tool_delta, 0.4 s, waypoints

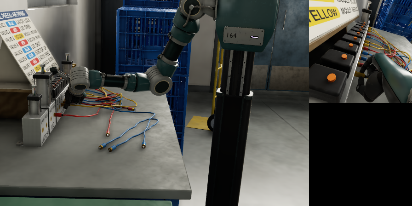R -349 453 1420, -41 90 14, 5 -13 99, 0, tips 14 36 105, 18 58 108, 7 45 63, -10 44 56, -22 42 50. Base. Camera 492, 1 28 96, 100 -5 0

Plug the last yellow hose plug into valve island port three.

R500499499501500499500t502503498i501496498m500500500r500500500l500500500 B500500500
